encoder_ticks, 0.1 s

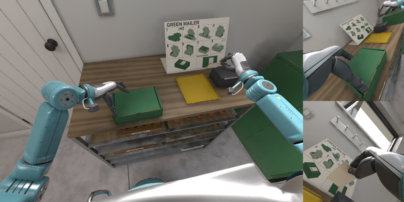R joints 1 50 4 97 -37 -4 87, 568 -467 184, 84 -1 -55, 55 -2 84, 0, tips 16 41 123, 21 50 125, 3 50 125. L joints 29 18 -25 116 42 -78 15, 462 53 132, -2 -36 -93, -84 51 -17, 96, tips 15 11 123, 21 -102 125, 4 -105 125. Torso joints 357. Base. Camera 125 -15 546, 60 -12 -79, -20 -98 0
2065,2615,2093,3155,1628,2003,3043,0,16,41,123,21,50,125,3,50,125,2376,2254,1766,3373,2525,1162,2214,96,15,11,123,21,-102,125,4,-105,125,357,0,0,2048

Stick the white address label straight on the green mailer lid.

2104,2669,1961,3249,1647,1844,3059,0,21,69,108,18,27,113,5,40,119,2376,2254,1766,3373,2525,1161,2215,96,16,10,123,21,-104,125,5,-105,125,357,0,0,2048
